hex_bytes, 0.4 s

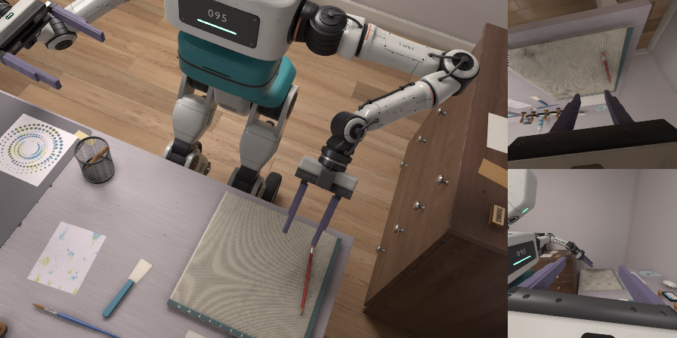R -283 671 665, 89 7 -45, -46 11 -88, 128. L 204 915 417, -31 67 -67, 91 1 -41, 58. Camera 1032, 9 84 53, 99 -11 0

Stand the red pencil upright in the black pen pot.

800800800800800800000A389DD8B46867E96B88BE
